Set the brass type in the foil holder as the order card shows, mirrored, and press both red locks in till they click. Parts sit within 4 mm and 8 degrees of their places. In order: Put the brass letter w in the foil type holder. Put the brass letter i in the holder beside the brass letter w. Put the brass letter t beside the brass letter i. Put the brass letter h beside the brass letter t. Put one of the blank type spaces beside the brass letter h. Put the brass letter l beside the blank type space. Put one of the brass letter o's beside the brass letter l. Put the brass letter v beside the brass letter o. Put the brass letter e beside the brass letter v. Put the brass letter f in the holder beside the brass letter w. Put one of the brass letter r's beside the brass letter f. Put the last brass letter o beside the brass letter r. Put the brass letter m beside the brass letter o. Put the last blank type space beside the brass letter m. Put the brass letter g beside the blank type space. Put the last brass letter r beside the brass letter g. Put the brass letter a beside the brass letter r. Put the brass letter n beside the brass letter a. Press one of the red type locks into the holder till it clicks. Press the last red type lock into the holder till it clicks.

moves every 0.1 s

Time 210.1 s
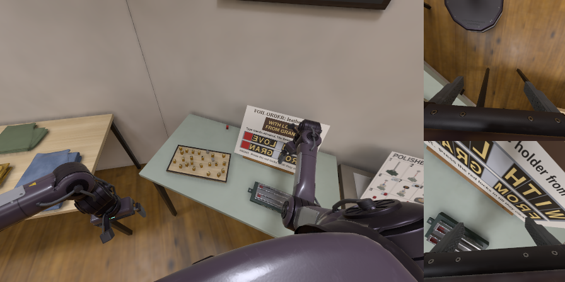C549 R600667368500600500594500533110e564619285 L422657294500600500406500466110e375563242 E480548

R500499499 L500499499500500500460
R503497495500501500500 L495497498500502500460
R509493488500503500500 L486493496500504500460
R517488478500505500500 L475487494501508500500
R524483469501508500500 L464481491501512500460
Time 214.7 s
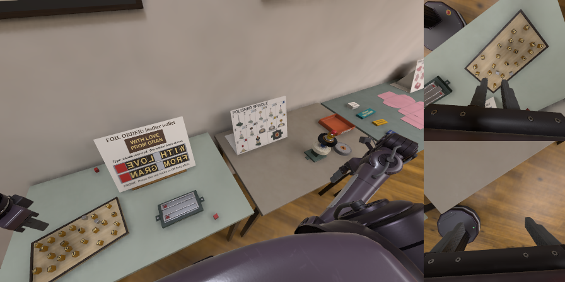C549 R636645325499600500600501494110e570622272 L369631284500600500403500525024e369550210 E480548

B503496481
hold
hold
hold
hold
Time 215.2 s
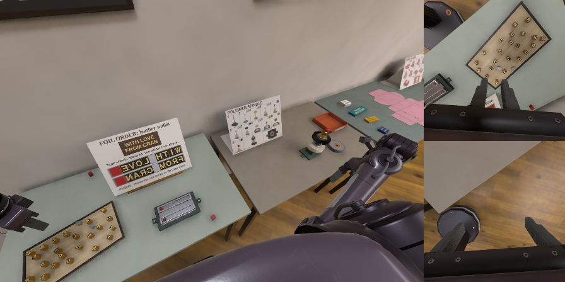C549 R636644326500600500600500494110e571622272 L370632284500600500403500525024e370550212 E480548

hold
hold
hold
R500503499 L500502499
R500508499e500509500 L500508498e500509502
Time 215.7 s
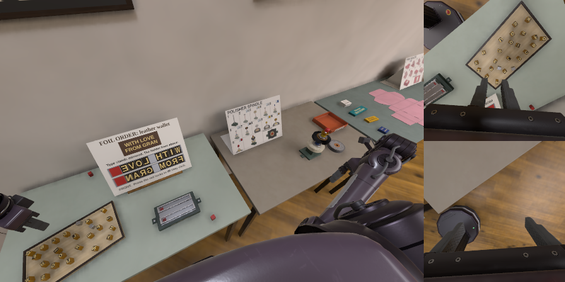C549 R636645326500600500600500494110e571621271 L369632284500600500403500525024e370550212 E480548

R500514498e501517501 L500515498e500517502
R500519499e501521501 L500520499e500521502
R501524500e499521500 L501524499e500521502
R501526499e499521499 L501525499e500522502
R500523499e499521499 L500522499e500521502
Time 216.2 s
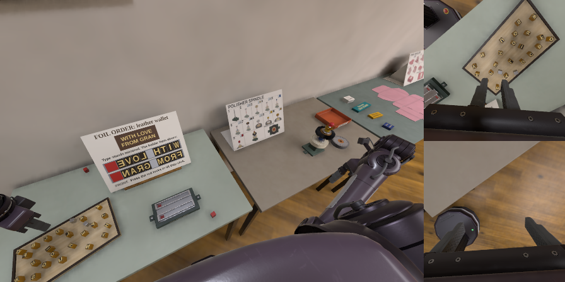C549 R636646326500600500600500494110e571621271 L369634284500600500403500525024e370549212 E480548

R500520499e500520500 L500519499e500520502
R500519499e500520500 L501519499e500520502
R500519499e500520500 L501520499e500520502
R500519499e500520500 L500519499e500520502
R501519499e501520500 L500518499e500520502
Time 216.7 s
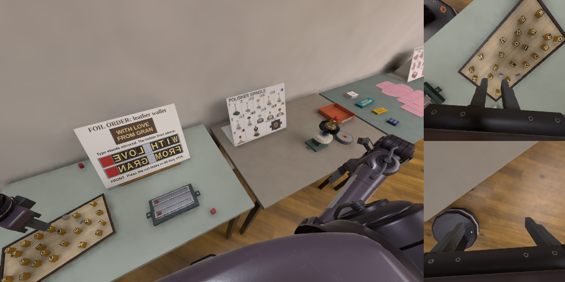C549 R636646326500600500600500494110e571621271 L369633284500600500403500525024e370549212 E480548

R501520499e501520500 L500519499e500520502
R500520499e500520501 L501520499e500520502
R500519499e500520501 L501519499e500520502
R500518499e501520500 L500518499e500520502
R501516499e502520501 L500516499e500520501
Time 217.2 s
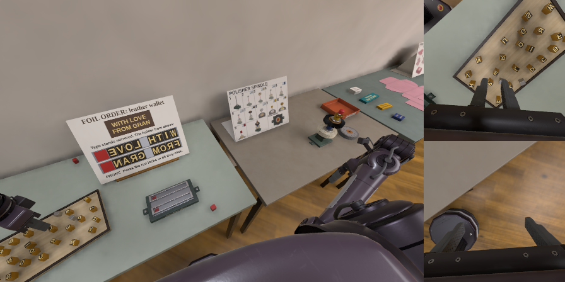C549 R636646326500600500600500494110e571621271 L369633284500600500403500525024e370549212 E480548

R501511499e502516502 L500510499e500516501
L500504499
hold
hold
L501500499
hold
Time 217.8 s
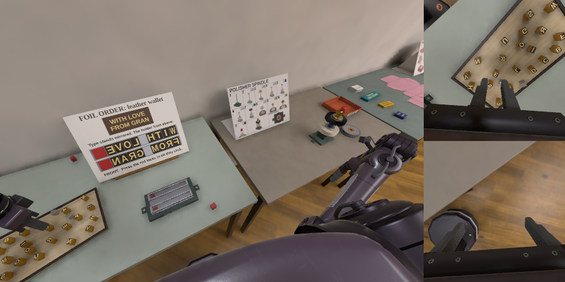C549 R636644326500600500600500494110e571622272 L369632284500600500403500525024e370550212 E480548

E502500
R500500499 E519500
E548500
E578501
E597501
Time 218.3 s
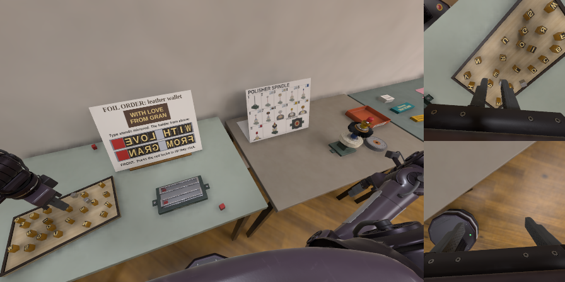C549 R649644302500600500598500478110e576622259 L380632305500600500409500541024e368550234 E490548

E597501
E577501
hold
hold
hold
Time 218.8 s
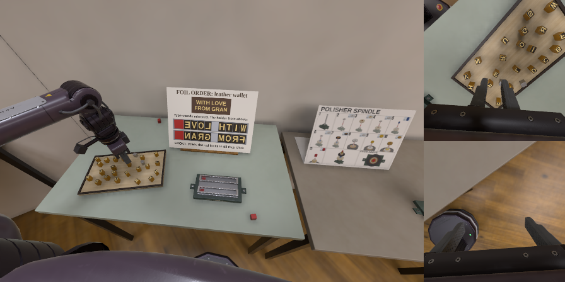C549 R664644242500600500583500444110e581622229 L414632344500600500430500571024e378550282 E511549

hold
hold
hold
hold
L492502498500502500500
L482505496500504500500
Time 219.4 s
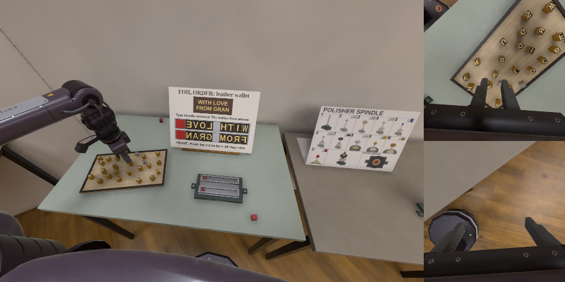C549 R664644241500600500582500443110e581622229 L413632344500600500432500573024e378550282 E511549

L470508494500507500500
L461510494500510500500
L454512493500512500500
L449514492500513500500
L448514492501514500500
